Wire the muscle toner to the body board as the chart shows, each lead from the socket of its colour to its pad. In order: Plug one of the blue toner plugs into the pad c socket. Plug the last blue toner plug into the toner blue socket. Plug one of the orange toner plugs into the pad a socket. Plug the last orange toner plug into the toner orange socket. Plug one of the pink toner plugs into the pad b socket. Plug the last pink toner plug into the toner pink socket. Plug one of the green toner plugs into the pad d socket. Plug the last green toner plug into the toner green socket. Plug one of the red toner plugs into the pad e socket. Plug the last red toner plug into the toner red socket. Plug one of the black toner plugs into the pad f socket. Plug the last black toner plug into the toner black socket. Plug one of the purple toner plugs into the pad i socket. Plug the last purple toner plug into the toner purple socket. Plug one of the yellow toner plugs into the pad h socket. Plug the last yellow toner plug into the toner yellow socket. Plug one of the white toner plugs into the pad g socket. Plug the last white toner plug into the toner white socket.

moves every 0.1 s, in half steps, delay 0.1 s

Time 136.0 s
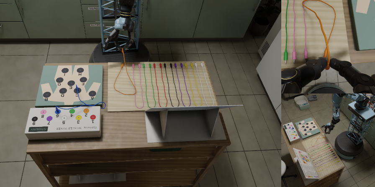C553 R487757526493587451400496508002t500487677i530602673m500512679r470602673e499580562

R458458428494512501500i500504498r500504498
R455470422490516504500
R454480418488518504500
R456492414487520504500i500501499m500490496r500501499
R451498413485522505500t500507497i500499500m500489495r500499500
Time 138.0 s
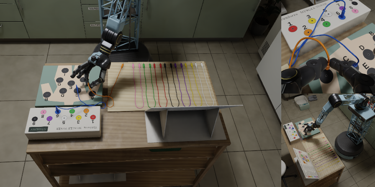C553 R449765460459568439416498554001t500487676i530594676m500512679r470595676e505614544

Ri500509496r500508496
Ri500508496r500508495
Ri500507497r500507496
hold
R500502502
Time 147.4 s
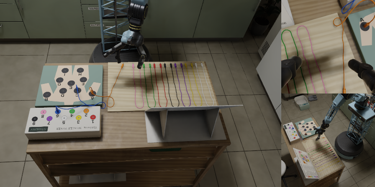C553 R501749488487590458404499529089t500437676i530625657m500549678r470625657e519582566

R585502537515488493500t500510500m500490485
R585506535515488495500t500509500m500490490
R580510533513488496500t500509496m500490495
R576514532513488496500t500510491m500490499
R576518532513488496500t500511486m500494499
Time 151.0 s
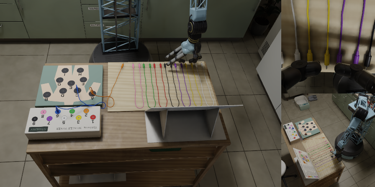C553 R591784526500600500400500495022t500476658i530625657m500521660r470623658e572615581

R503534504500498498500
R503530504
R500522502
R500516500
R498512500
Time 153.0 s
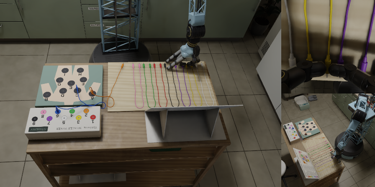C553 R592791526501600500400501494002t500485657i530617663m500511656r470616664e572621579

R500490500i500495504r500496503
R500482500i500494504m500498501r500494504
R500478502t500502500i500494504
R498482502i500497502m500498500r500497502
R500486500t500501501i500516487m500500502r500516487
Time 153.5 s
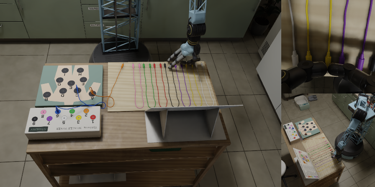C553 R592787527501600500400501494000t500487657i530608670m500509658r470608670e572617580

Rt500504501m500498502
hold
R500500500t500499500m500500501
Rt500501499i500499501m500497498r500499501
Rt500502499i500495504m500496498r500495505
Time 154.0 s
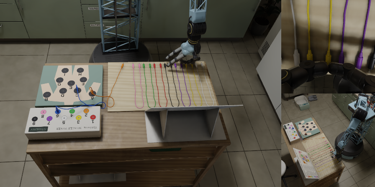C553 R592786527500600500400500494000t500488658i530624657m500509660r470624657e572617580

R500498500t500504498i500494505m500495497r500493506
R500492500t500502499i500492506m500497499r500492506
R500484500i500494505
R502472502i500494504r500494504
R506462501i500495504r500495504
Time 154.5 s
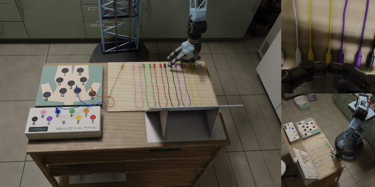C553 R592783527501600500400501494000t500488658i530615665m500508660r470614665e572614581

R518450501i500496503r500496503
R527446502
R535446502t500501499
R535454502m500498498
R527466502
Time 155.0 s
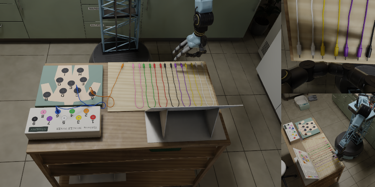C553 R599769527501600500400501494000t500488658i530611668m500508660r470610668e573606589

R516478501m500498499
R508490501m500498499
hold
hold
Rt500500501m500499500
Rt500493507i500502498m500508508r500503498
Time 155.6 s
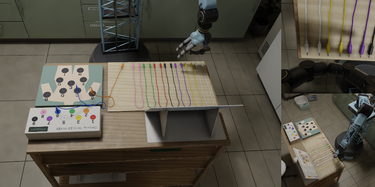C553 R602766527500600500400500494000t500488657i530611668m500508660r470610668e574604591

Rt500465522i500507495m500537521r500508495
Rt500440522i500512491m500559522r500512491
Rt500428511i500511492m500569510r500511491
Rt500450501i500508494m500550499
Rt500472496m500528495r500504496
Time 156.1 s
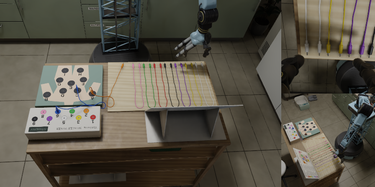C553 R602766527500600500400500494135t500421680i530624658m500580681r470623659e574604591

Rt500488496
Rt500492497i500501499m500504498r500501499
R498500500t500497498m500499499
R492500499t500502498m500495499
R484498499500502500500t500507499m500492500
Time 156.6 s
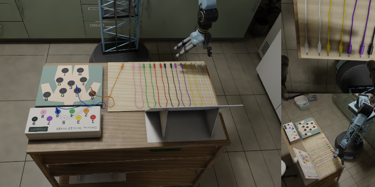C553 R601766527500600500400500494152t500410677i530623658m500588678r470625657e574604590

R471498497t500510500m500490500
R459498495500502502500t500511500m500490500
R446498493500504502500t500510500m500489500
R436498492500506502500t500507499m500490499
R428498494t500506499m500489499
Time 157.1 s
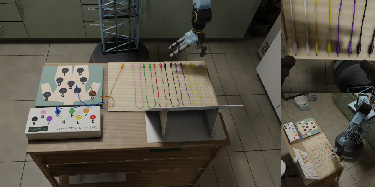C553 R589766526499600500400499498123t500424676i530623658m500571678r470625657e569601587

R428498492500504502500t500505500m500489500
R428498492500506502500t500507500m500489500
R428498492500506502500t500508500m500489500
R426498492500506502500t500509500m500488500
R425498490500506502500t500509500m500488500
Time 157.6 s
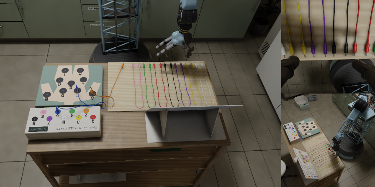C553 R571766524498600500400498502101t500432676i530623658m500557678r470625657e562597582

R427498490501504504500t500509500m500488500
R428498492501504504500t500509500m500488500
R428498492500506502500t500509500m500488500
R426498492500506502500t500509500m500488500
R425498490500506502500t500509500m500488500
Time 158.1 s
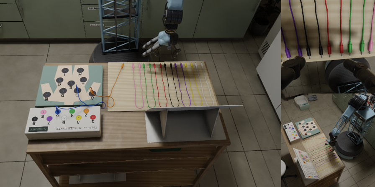C553 R548765521496600500400496507069t500445676i530623658m500537678r470625657e550593574

R426498492500506502500t500510500m500488500
R428498492500504502500t500511500m500488500
R427498490500504502500t500512500m500488500
R426498492501506504500t500512500m500490500
R426498492501506504500t500512500m500495500
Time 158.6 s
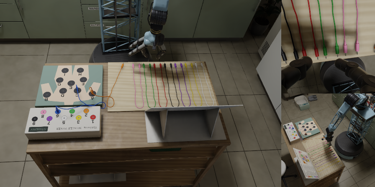C553 R528765519494600501401494512037t500460676i530623658m500520678r470625657e539592568

R428498492500506502500t500512500m500496500
R426498492500506502500t500513500m500498500
R426498492500506502500t500513500
R428498492500504502500t500503499m500498499
R427498490500504502500t500505498i500499500m500490497r500497503
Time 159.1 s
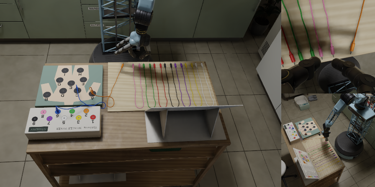C553 R508764517493600502402493517017t500476676i530623658m500516678r470625657e528591563

R425498490500506502500t500502500i500502498m500500501r500500501
R425498490500506502500t500504500i500502498m500502501
R426498492500506502500t500503501r500501499
R428498492500506502500t500501500m500500499
R432500491500504502500t500505498i500501499m500491496r500499501
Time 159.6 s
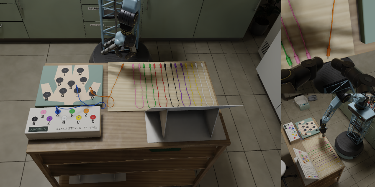C553 R490764515492600502403491522014t500479676i530621660m500516678r470623658e518591559

R442502493500504502500t500502500i500505496m500501500r500503497
R453506496500504502500r500503497
R469510497i500504496
R485516496500502502500r500503497
R502520498
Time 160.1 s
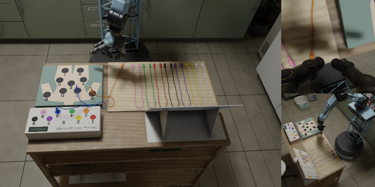C553 R477766513490599503404490525012t500481676i530625657m500516678r470622659e510594555

R514524502
R523526502
R525526502
R525528502
R525528502
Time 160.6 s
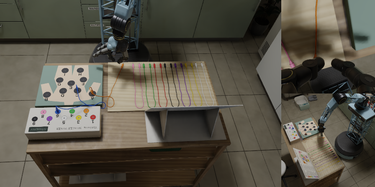C553 R481772514490599503404489525012t500481676i530625657m500516678r470622659e513598553

R523526502
R521524503
R518520501
R514514500
R510510500
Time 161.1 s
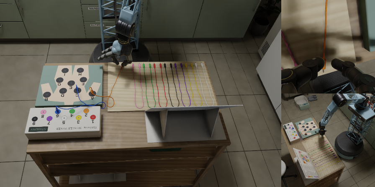C553 R488779514490599503404489525012t500481676i530625657m500516678r470622659e517604551

R506508501
hold
hold
R500500502r500503497
R500508502t500504500m500497500
R500516502t500502499i500499501m500497499r500502498
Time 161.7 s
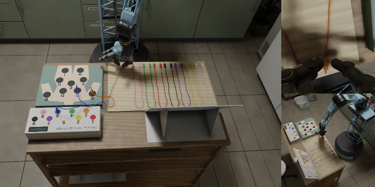C553 R488780514490599503404489525012t500481676i530625657m500516678r470622659e517605551

R498526500t500505498i500495505m500492497r500499500
R498530500498498500500t500502500i500500501m500499500r500503497
R498526502t500501500m500499500
R501518508t500503499i500499501m500497499r500504497
R505508517500496500500t500500501i500501499m500501501r500506495
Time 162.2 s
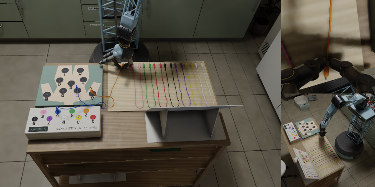C553 R488787514490599503404489524004t500485675i530623658m500512677r470619662e516610548

R505502528500490500500t500501500i500501499m500499500r500504496
R502502534500482500500t500502500i500498501m500495499r500499500
R498502539500474500500i500496504m500495498r500495504
R499502541502470500500i500495504r500496503
R497502541502470500500t500502500i500497502r500498501
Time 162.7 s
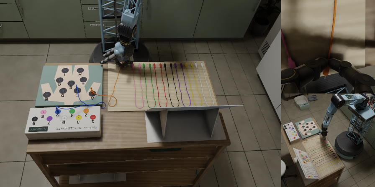C553 R489788522489599500401489509000t500487674i530618663m500509676r470616664e512607548

R498502539500478500500i500496503m500497499r500499501
R498502535500486500500i500493505
R498502527t500501500m500498500r500502498
R497502519t500501500i500497502m500499500r500501499
R498502511t500499500i500504497m500501500r500502499
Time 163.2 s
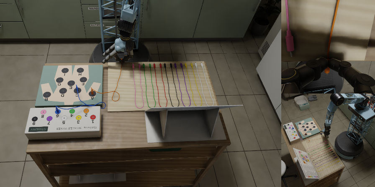C553 R489788530489599499401489494000t500488675i530611668m500509676r470612667e508605548

Ri500506495m500501500r500501500
Rt500498500m500502500
Rt500497500i500503498r500499501
Rm500502500
Rt500494501m500504500
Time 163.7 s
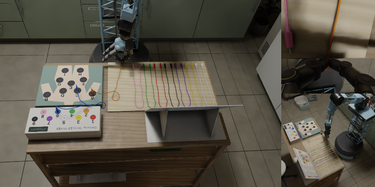C553 R488788531489599499401489494000t500488674i530617663m500511677r470614666e507605548

Rt500489502i500502498m500508501r500504497
Rt500484502i500505496m500510501r500507495
Rt500483502i500506495m500509501r500506495
Rt500483502i500505495r500505495
Rt500485503r500505496
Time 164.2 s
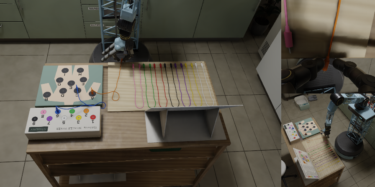C553 R488788531489599499401489494020t500478674i530622659m500521678r470617664e507605548

Rt500487503i500503497
hold
Ri500505496r500505496
Rt500490503i500505496r500504496
Rt500490504i500504496
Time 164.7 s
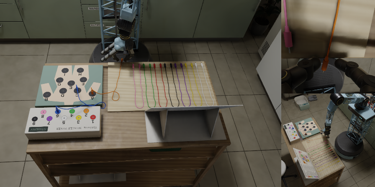C553 R488787531490599499401490494026t500473674i530622659m500523678r470622660e507605548

Ri500502498r500503497
R505506505502498498500i500502498r500505496
R506508511501498494500t500491504r500503497
R503512520502500489500r500503497
R502516526504500485500
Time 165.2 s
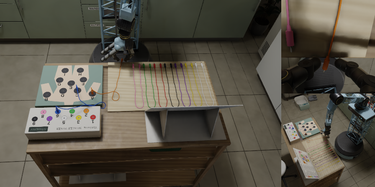C553 R488787532492600499401492494026t500474675i530623659m500523678r470624658e503604548

R503518520502500489500t500498501
R502512510499500494500t500506498
R503510504t500508497
R498506500
R498504498
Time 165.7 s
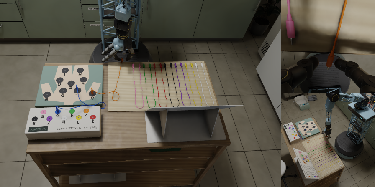C553 R489791536499600500400499494028t500472677i530623659m500523678r470625657e489607545

hold
hold
Rt500502500i500502498m500499500
Rt500505500m500495500
hold
Rt500505500m500495500
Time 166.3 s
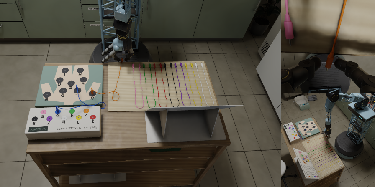C553 R489792536499600500400499494022t500476676i530622659m500521678r470625657e488607545

Rt500505500m500495500
Rt500505500m500495500
Rt500505500m500495500
Rt500505500m500495500
Rt500501499m500497499
